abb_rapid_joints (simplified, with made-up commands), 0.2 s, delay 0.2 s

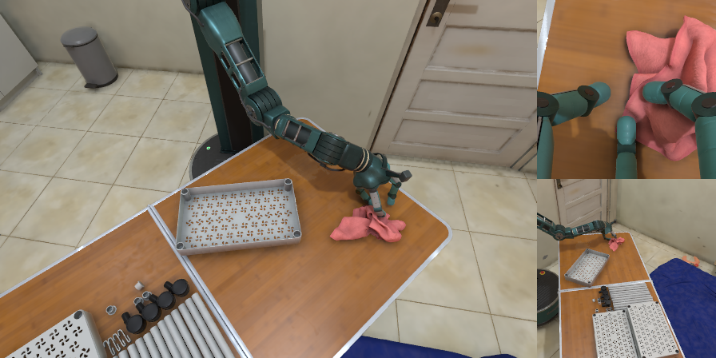R joints -46 42 65 48 -67 96, 464 533 711, 27 45 -85, 49 -83 -28, 32, tips 0 -25 152, 22 13 152, -19 11 151. Torso joints 439. Camera 904 305 1394, -58 -11 -81, -14 99 -3
MoveAbsJ [-46.0,42.1,65.0,48.3,-67.0,96.2], v10, fine, tool0;
g_MoveTo 32.0;
Set_thumb [0.0,-25.4,152.5];
Set_index [22.5,13.0,152.5];
Set_middle [-18.7,10.8,150.7];
Set_torso [439.2];

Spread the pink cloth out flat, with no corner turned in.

MoveAbsJ [-45.8,40.7,66.0,48.5,-66.9,96.0], v40, fine, tool0;
g_MoveTo 36.2;
Set_thumb [0.0,-25.7,153.2];
Set_index [22.6,12.6,152.5];
Set_middle [-23.4,13.6,153.1];
